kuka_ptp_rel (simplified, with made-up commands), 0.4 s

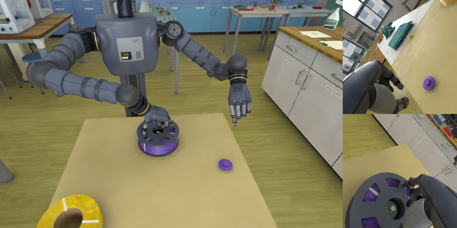R joints 87 20 -95 84 113 -55 -45, 504 49 74, 0 0 -100, -18 98 0, 73, tips 15 -13 122, 15 107 123, 6 43 74, -10 40 66, -21 39 59. L joints 37 46 -14 102 55 -70 -13, 619 320 152, 34 6 -94, -82 51 -26, 7, tips 15 -31 124, 15 -63 126, 7 -44 74, -10 -40 66, -22 -39 59. Torso joints 621. Base. Camera 1108 -57 621, -76 21 -61, 26 97 1

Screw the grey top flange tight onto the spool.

R: PTP_REL {A1 9.39, A2 1.89, A3 -12.81, A4 13.18, A5 -24.66, A6 16.37, A7 52.47}
R: GRIP(58.1)
R: SET_thumb({thumb_x 0.6, thumb_y 1.0, thumb_z 0.1})
R: SET_index({index_x 0.2, index_y -6.7, index_z 1.9})
L: PTP_REL {A1 -0.21, A2 -0.10, A3 -0.09, A4 -0.02, A5 -0.20, A6 0.22, A7 -0.01}
SET_torso({t1 2.2})
